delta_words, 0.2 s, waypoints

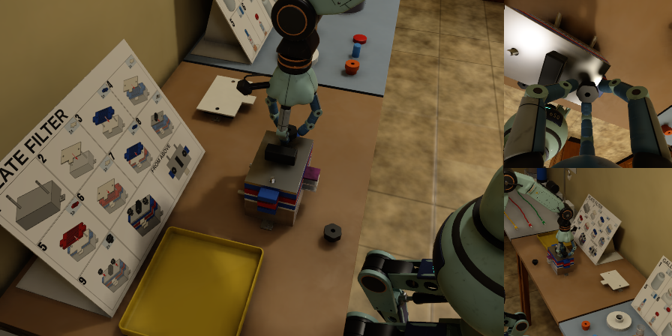R 75 578 663, -1 100 0, 32 0 95, 35, tips 0 -25 146, 20 15 145, -24 11 146. Camera 707, 0 72 69, 100 0 0

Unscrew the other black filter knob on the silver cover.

R right 0 cw 29 open 3t500499500i503500501m500500500
